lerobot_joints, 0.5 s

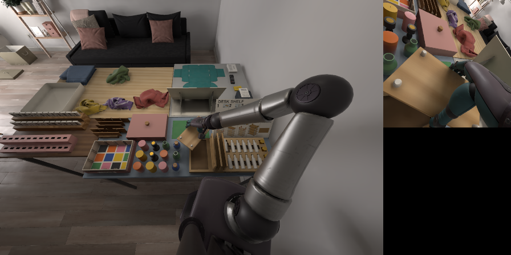R joints 0 44 39 116 71 3 -122, 391 312 176, 1 1 -100, 26 97 2, 96, tips 17 -18 120, 21 114 120, 4 112 123, -12 112 120, -28 105 102. Torso joints 797. Camera 7 181 868, 49 20 -84, 38 -92 0
{"j1.pos": 0.4, "j2.pos": 44.2, "j3.pos": 38.8, "j4.pos": 116.1, "j5.pos": 70.6, "j6.pos": 3.0, "j7.pos": -121.7, "grip.pos": 100, "thumb_x.pos": 17.4, "thumb_y.pos": -17.8, "thumb_z.pos": 120.1, "index_x.pos": 21.4, "index_y.pos": 113.6, "index_z.pos": 120.3, "middle_x.pos": 3.9, "middle_y.pos": 112.0, "middle_z.pos": 122.9, "ring_x.pos": -12.4, "ring_y.pos": 111.6, "ring_z.pos": 119.7, "little_x.pos": -28.2, "little_y.pos": 104.7, "little_z.pos": 102.0, "t1.pos": 796.6}

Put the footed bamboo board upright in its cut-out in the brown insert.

{"j1.pos": -3.2, "j2.pos": 41.2, "j3.pos": 28.1, "j4.pos": 119.0, "j5.pos": 54.9, "j6.pos": 23.1, "j7.pos": -127.6, "grip.pos": 100, "thumb_x.pos": 14.4, "thumb_y.pos": -2.6, "thumb_z.pos": 123.4, "index_x.pos": 21.2, "index_y.pos": 102.7, "index_z.pos": 124.3, "middle_x.pos": 4.6, "middle_y.pos": 101.2, "middle_z.pos": 124.9, "ring_x.pos": -11.9, "ring_y.pos": 103.4, "ring_z.pos": 122.0, "little_x.pos": -28.1, "little_y.pos": 104.1, "little_z.pos": 102.4, "t1.pos": 796.6}
